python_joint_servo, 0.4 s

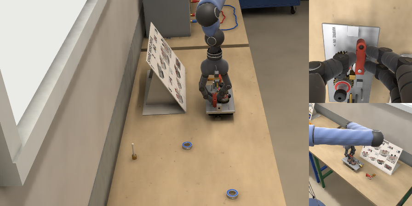R joints 80 49 -106 116 -71 -18 160, 607 -269 100, 1 -1 -100, 100 -10 2, 13, tips 0 -18 176, 15 18 177, -15 17 177. Torso joints 931. Base. Camera 829 1416 1124, 2 -85 -52, -100 3 -8
arm.servo_j([1.389, 0.863, -1.859, 2.022, -1.235, -0.312, 2.795])
arm.gripper.move(0.013)
arm.move_thumb(0.000, -0.018, 0.176)
arm.move_index(0.015, 0.018, 0.177)
arm.move_middle(-0.015, 0.017, 0.177)
torso.move(0.931)
base.move(0.000, 0.000, 0.000)

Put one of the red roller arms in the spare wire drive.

arm.servo_j([1.380, 0.862, -1.860, 2.018, -1.227, -0.320, 2.789])
arm.gripper.move(0.011)
arm.move_middle(-0.015, 0.018, 0.177)
